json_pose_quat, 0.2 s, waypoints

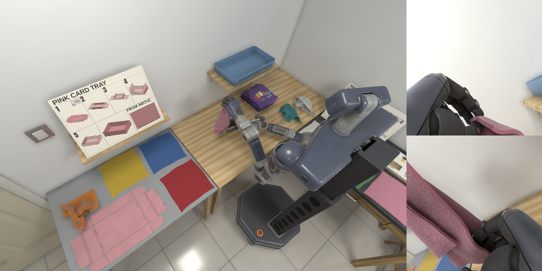R 507 155 176, 1 99 -14, 100 -1 0, 23, tips 15 28 125, 21 65 126, 4 66 125, -12 66 122, -28 69 109. L 520 164 402, 84 -17 -52, -53 -2 -85, 2, tips 14 -43 122, 21 -59 125, 4 -60 125, -13 -54 122, -28 -57 109. Base. Camera -60 753 1225, 47 -34 -81, -56 -83 2
{"right": {"position": [0.507, 0.155, 0.176], "rotation": [0.462, -0.537, -0.531, -0.466], "gripper": 0.023, "thumb": [0.015, 0.028, 0.125], "index": [0.021, 0.065, 0.126], "middle": [0.004, 0.066, 0.125], "ring": [-0.012, 0.066, 0.122], "little": [-0.028, 0.069, 0.109]}, "left": {"position": [0.520, 0.164, 0.402], "rotation": [0.285, -0.593, 0.638, -0.399], "gripper": 0.002, "thumb": [0.014, -0.043, 0.122], "index": [0.021, -0.059, 0.125], "middle": [0.004, -0.060, 0.125], "ring": [-0.013, -0.054, 0.122], "little": [-0.028, -0.057, 0.109]}, "base": [0.000, 0.000, 0.000]}

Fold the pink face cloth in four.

{"right": {"gripper": 0.014, "thumb": [0.015, 0.032, 0.125], "index": [0.021, 0.059, 0.126], "middle": [0.004, 0.061, 0.125], "ring": [-0.012, 0.060, 0.122], "little": [-0.028, 0.064, 0.109]}, "left": {"position": [0.519, 0.164, 0.402], "gripper": 0.000, "thumb": [0.017, -0.052, 0.118], "index": [0.021, -0.050, 0.122], "middle": [0.004, -0.056, 0.123], "little": [-0.028, -0.056, 0.109]}}
